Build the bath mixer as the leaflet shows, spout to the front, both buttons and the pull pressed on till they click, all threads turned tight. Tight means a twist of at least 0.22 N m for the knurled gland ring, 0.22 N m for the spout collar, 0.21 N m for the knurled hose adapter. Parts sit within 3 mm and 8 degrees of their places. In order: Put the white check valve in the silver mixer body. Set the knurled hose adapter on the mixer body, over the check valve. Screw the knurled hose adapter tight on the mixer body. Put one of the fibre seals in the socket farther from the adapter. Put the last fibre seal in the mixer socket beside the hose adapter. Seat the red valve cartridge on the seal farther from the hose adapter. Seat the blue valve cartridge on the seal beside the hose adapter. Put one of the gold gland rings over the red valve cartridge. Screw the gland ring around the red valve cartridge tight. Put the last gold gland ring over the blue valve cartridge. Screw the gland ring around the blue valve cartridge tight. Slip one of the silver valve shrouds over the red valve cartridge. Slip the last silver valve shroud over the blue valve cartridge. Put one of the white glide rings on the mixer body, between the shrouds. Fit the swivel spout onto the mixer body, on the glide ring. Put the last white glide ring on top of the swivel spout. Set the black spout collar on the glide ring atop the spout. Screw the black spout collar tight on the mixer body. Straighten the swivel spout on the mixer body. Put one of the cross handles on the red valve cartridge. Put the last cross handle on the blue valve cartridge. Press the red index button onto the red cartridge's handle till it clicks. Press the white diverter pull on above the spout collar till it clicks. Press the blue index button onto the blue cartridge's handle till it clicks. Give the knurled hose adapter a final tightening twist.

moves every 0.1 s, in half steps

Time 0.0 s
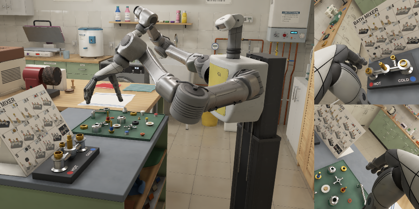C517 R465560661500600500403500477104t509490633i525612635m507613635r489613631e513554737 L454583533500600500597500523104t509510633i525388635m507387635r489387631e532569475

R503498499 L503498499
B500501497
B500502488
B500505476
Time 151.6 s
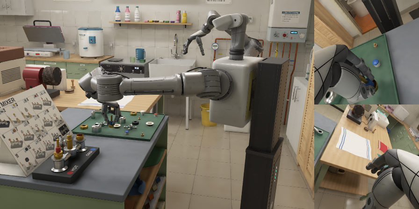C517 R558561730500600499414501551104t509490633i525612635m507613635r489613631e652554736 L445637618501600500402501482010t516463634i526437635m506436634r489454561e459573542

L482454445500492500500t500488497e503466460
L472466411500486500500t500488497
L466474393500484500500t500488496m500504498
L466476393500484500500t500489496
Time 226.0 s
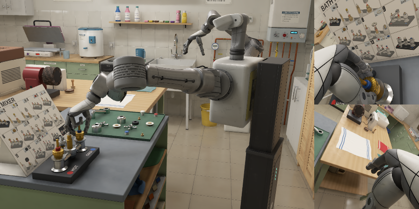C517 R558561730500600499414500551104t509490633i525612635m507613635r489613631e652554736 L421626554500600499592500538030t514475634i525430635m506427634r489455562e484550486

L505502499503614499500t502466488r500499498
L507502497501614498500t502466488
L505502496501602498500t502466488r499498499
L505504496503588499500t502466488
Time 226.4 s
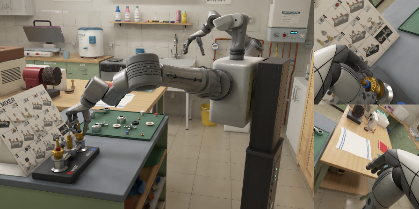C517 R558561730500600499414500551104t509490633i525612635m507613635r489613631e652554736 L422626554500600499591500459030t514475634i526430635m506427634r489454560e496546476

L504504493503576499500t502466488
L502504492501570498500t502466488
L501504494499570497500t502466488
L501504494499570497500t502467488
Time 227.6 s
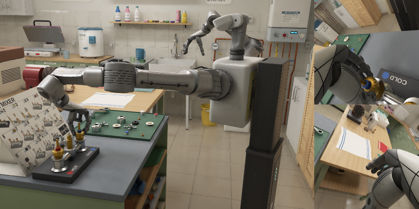C517 R558561730500600499414500551104t509490633i525612635m507613635r489613631e652554736 L423626553499600501426501432030t515474634i526430635m506427634r489453560e475555497

L498504496496606500500t500475493i498512496m501513496e452516583
L498502499496574500500t500491498i499504499m500504499
L498502499496538500500t500501500i500499500m499500500
L499502497497514501500m499499500
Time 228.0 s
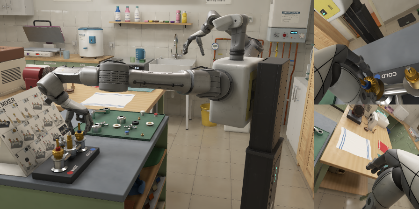C517 R558561730500600499414500551104t509490633i525612635m507613635r489613631e652554736 L422626552501600500402501482033t514476634i527428635m505426635r489453560e468557509

L501502498i500499500
Lt500501500m501499500
Lt500502500i500498500m500497500
Lt499505500i499491500m501493501r500501503
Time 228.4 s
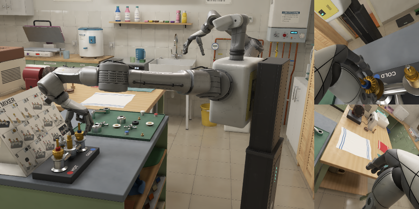C517 R558561730500600499414500551104t509490633i525612635m507613635r489613631e652554736 L422626552500600500402500483037t514478634i527426635m505423634r489453560e468557509

Li499490500m501491501r501503507
Lt500502500m501495501r501503507
L504498498500484500500i500499500m501500500r500502507
L504498498500442500500t500499500e519490469
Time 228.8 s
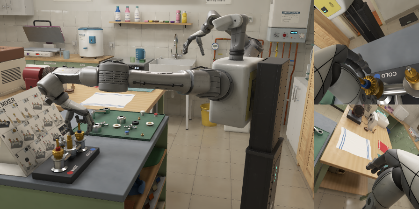C517 R558561730500600499414501551104t509490633i525612635m507613635r489613631e652554736 L422626553501600499404500473047t513481634i526418635m507417635r489457569e468557508

L503498499501404503500m500502500r500500503
L503496499502390501500
L504496498502388501500e555472424
L503498499502388501500
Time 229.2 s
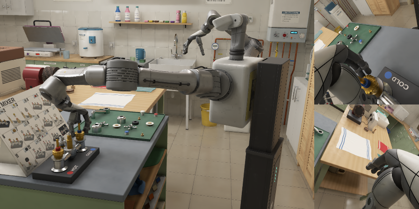C517 R558561730500600499414500551104t509490633i525612635m507613635r489613631e652554736 L422626552500600498453499412045t514480634i526419635m507419635r489457571e477552494

L503498502502390501500
L503498502502392501500
L503498499503400502500
L503498499502414504500
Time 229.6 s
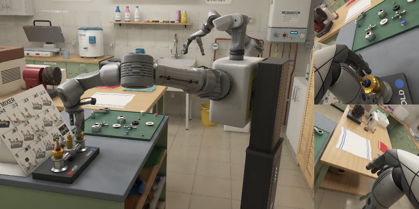C517 R558561730500600499414501551104t509490633i525612635m507613635r489613631e652554736 L422627553501600498519498402045t514480634i526419635m507419635r489457571e491546481

L502498501502426504500
L501496503503432502500
L502496504502432501500
L502498504501432503500
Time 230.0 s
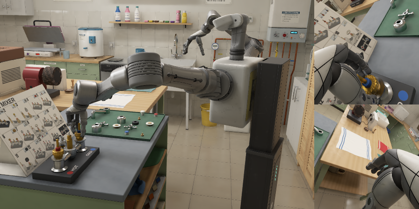C517 R558561730500600499414501551104t509490633i525612635m507613635r489613631e652554736 L422626553502600499571498429045t514480634i526419635m507419635r489457571e497545476

L503498502501430503500
L502498501501420503500
L499498502501404503500e470508522
L497500501501392503500
